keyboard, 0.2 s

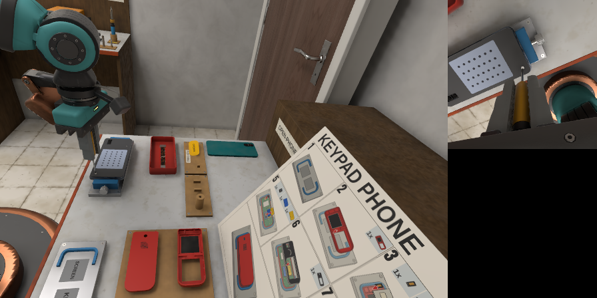R -233 351 432, 0 100 0, -7 0 -100, 14. Camera 450, 9 57 82, 99 -15 0

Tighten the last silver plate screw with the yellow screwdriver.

> d1 f5 e4 x14
